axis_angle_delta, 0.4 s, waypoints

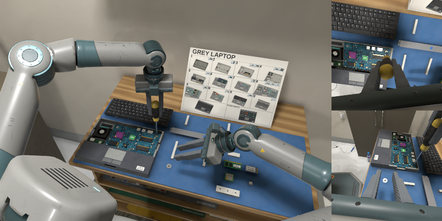R 467 -183 940, 15 78 -61, 98 -19 -1, 32. L 613 -81 997, 1 0 -100, 10 -99 0, 29. Base. Camera -56 -180 1696, 69 6 -72, 8 -100 0

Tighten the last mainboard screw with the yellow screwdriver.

right position: 0.0 0.0 0.0
left position: 0.2 0.3 -0.2; rotation: 0.00 0.01 -1.00 60.3; gripper: 2.0
base: 0.0 0.0 0.0
